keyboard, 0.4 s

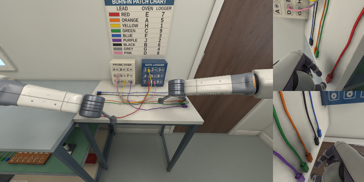R 309 367 439, 71 70 -3, 4 0 100, 7, tips 15 31 124, 15 63 125, 6 44 75, -10 40 66, -22 40 59. L -265 367 344, -70 71 7, -10 0 -100, 6, tips 15 -32 124, 15 -62 125, 7 -43 74, -10 -40 66, -21 -39 59. Base. Head 0 34. Camera 400, 0 56 83, 100 0 0

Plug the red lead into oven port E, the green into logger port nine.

R> d4 f17 L> f16
